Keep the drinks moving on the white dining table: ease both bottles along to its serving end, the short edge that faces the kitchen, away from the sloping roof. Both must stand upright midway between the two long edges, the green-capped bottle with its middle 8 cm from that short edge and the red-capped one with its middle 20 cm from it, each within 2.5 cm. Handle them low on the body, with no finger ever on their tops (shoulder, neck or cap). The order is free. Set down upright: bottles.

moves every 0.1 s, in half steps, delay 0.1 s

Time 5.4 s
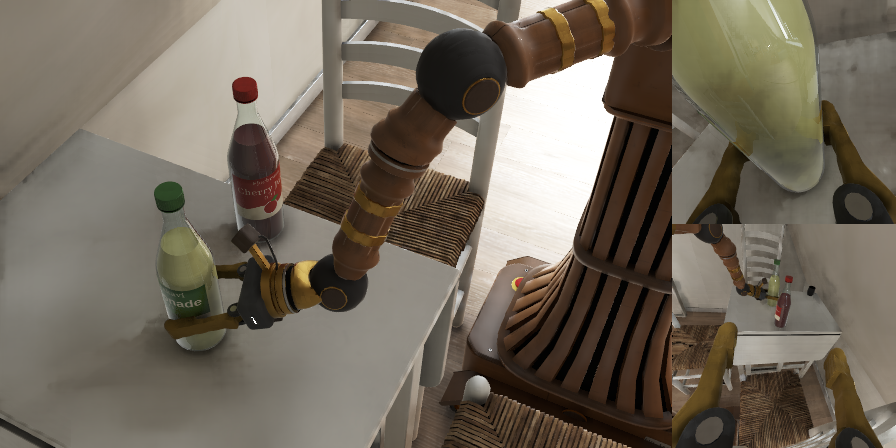C547 R540633539439533428426507567100e631581620 L443708409405530510511501599073e532625418

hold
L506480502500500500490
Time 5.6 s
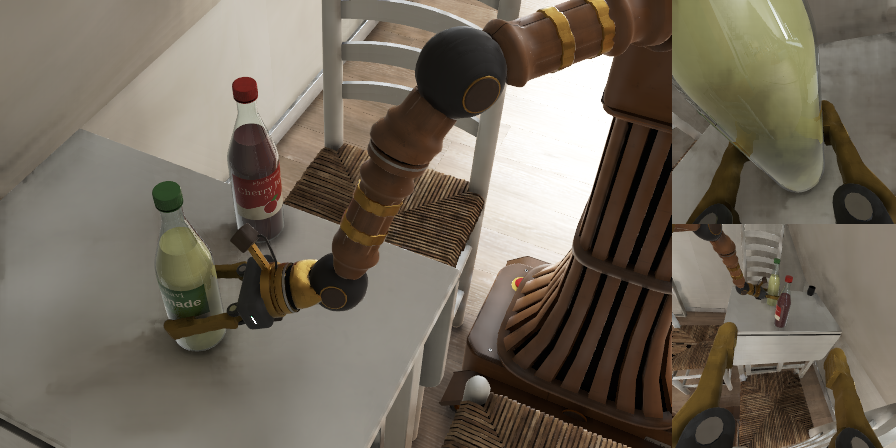C547 R540633539439533429426507567100e631581620 L442706408405530510511501599075e532623418

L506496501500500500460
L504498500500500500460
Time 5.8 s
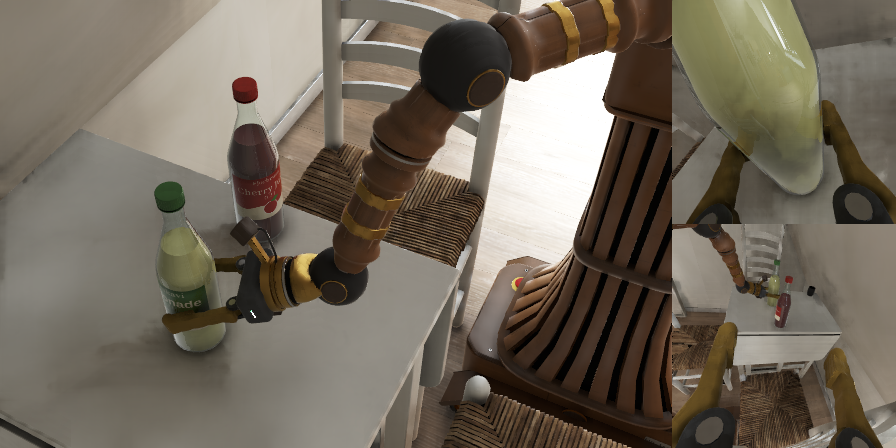C547 R541633539438533428426507567100e631581620 L443704409405530510510501599075e532622417

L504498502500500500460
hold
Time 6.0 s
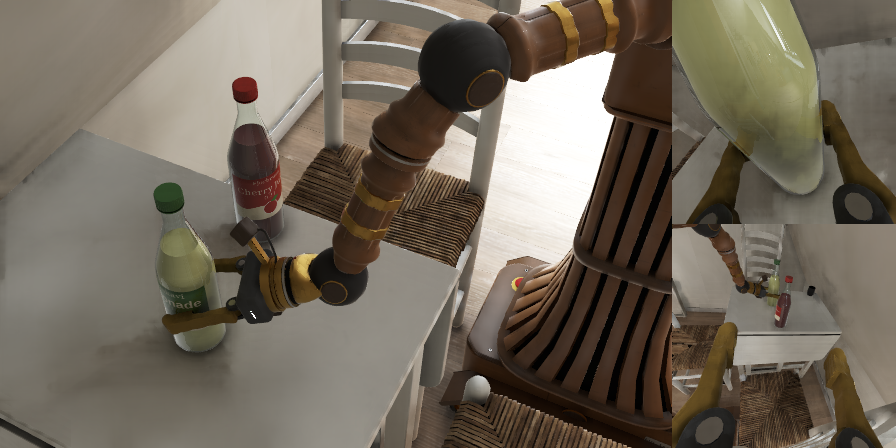C547 R540633539439533428426507567100e631581620 L442704409405530510510500599075e532621417

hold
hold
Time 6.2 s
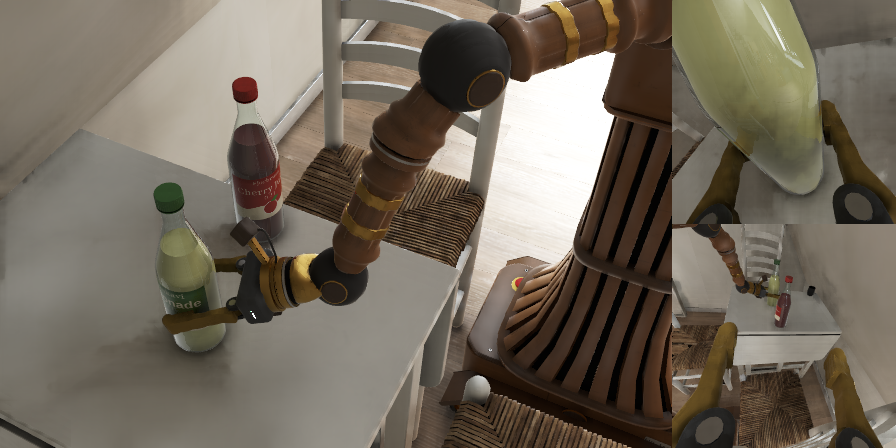C547 R540633539439533428426507567100e631581620 L442704409405530510510500599075e532622417

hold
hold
